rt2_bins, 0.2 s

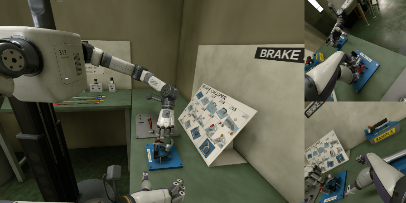R 538 -264 84, 18 91 -36, 98 -20 0, 96, tips 15 -12 123, 21 106 124, 4 106 125, -13 107 122, -28 104 102. L 533 -24 67, 0 0 -100, 15 99 0, 7, tips 15 -35 124, 24 -56 125, 7 -59 125, -10 -40 64, -21 -40 57. Base. Camera 520 -575 474, -6 93 -37, 100 8 2

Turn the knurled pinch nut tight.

0 128 128 128 128 128 128 0 128 128 128 128 128 128 128 128 128 128 128 128 128 128 128 128 128 128 128 128 80 255 128 128 128 128 128 128 127 129 128 128 128 127 128 128 128 128 128 128
